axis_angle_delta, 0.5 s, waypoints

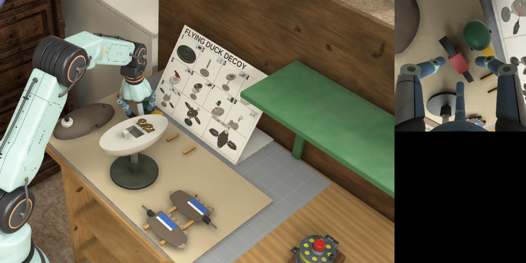R 529 162 77, 12 -1 -99, 49 -87 7, 65, tips 0 -40 146, 35 20 147, -35 20 147. Base. Camera -365 -949 1268, 54 52 -66, 72 -69 6

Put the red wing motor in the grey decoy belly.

position: 0.5 -0.1 -3.1; rotation: 0.44 -0.90 0.00 0.5; gripper: 6.4; thumb: 0.0 0.0 0.0; index: 0.0 0.0 0.0; middle: 0.0 0.0 0.0
base: 0.0 0.0 0.0
